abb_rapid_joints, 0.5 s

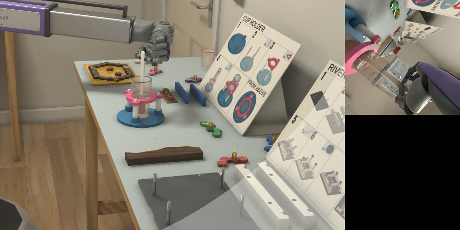R joints 6 87 244 -89 -91 4, 714 -292 193, -69 -73 -2, 73 -69 0, 0, tips 19 36 104, 20 58 104, 7 33 70, -8 29 64, -17 30 57. Torso joints 600. Base. Camera 818 -1889 659, 0 93 -37, 100 2 4
MoveAbsJ [5.6,87.0,244.0,-89.3,-90.7,3.7], vmax, fine, tool0;
g_MoveTo 0.0;
Set_thumb [18.7,36.4,104.0];
Set_index [20.1,57.6,103.9];
Set_middle [6.8,32.7,70.0];
Set_ring [-7.6,29.1,63.9];
Set_little [-17.4,30.5,57.0];
Set_torso [600.2];
Set_base [0.0,0.0,0.0];

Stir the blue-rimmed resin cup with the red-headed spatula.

MoveAbsJ [3.9,86.8,249.3,-89.0,-92.4,4.0], vmax, fine, tool0;
Set_thumb [18.1,39.0,101.1];
Set_index [20.6,51.6,100.7];
Set_middle [6.8,32.9,70.0];
Set_ring [-7.9,29.4,62.5];
Set_little [-16.7,30.5,58.4];
